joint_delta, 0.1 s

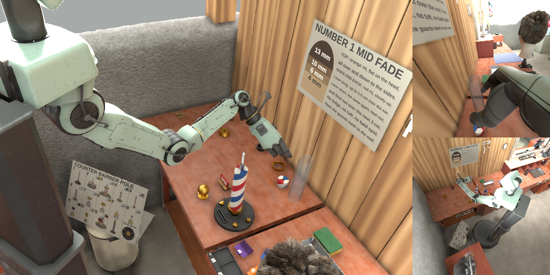R joints 15 38 65 -53 -90 129, 704 -370 975, 45 -49 -75, -73 -69 2, 38, tips 20 17 149, 19 96 150, 8 52 89, -13 48 79. Torso joints 673. Base. Camera -323 -575 1836, 68 37 -64, 51 -86 5

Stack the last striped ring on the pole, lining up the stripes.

R496502435503540555499t500500499i500500500m500500500r500500500 B500500500
